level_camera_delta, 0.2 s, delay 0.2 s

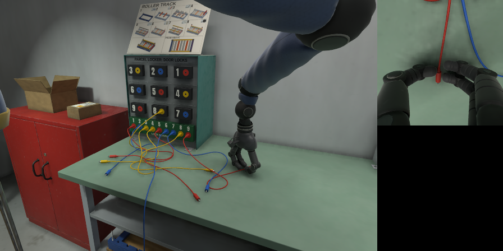R 239 460 819, 8 100 4, -47 0 88, 11, tips 0 -18 159, 15 16 160, -15 16 160. Base. Camera 464, 0 31 95, 100 -1 0

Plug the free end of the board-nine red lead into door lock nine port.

R501502501500500500492t500501500i500493500m500498500 B500500500
